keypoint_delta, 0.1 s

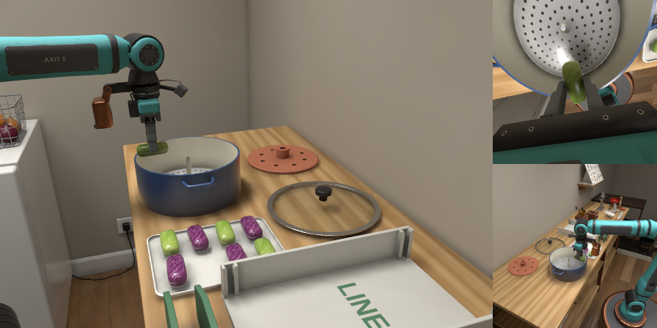R -243 368 999, 0 100 0, 30 0 -96, 31. Camera 1381, -1 39 92, 100 2 0

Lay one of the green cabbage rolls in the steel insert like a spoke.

R501526500501500495498500503
